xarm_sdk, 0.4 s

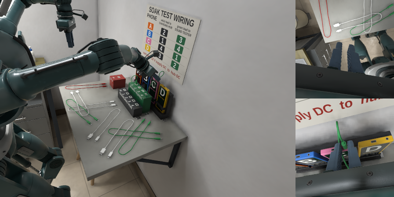R 702 -41 206, 76 0 -65, 0 -100 0, 14. L 328 231 313, 6 -3 -100, -43 -90 0, 13. Base. Camera 192 -689 606, 49 68 -55, 85 -51 14
right.set_servo_cartesian([701.7, -40.8, 206.5, 179.8, -49.7, 0.3])
right.set_gripper_position(106)
left.set_servo_cartesian([327.7, 231.4, 313.2, 179.9, -4.1, -25.6])
left.set_gripper_position(101)
base.move(0.0, 0.0, 0.0)

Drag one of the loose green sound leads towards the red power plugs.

right.set_servo_cartesian([654.7, -35.8, 224.1, 179.3, -47.0, 0.7])
right.set_gripper_position(182)
left.set_servo_cartesian([327.9, 231.4, 312.4, 179.9, -4.1, -25.6])
base.move(-0.1, -0.1, 0.0)
